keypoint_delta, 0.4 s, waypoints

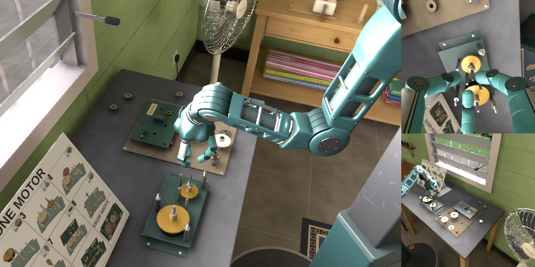R 44 741 667, 1 100 -3, 49 -3 -87, 26, tips 0 -21 152, 19 11 152, -18 11 152. Base. Camera 892, 6 70 71, 100 -9 0

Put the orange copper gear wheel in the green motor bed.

R506502584497500506503501499t500500500i500500500m500500500 B500500500
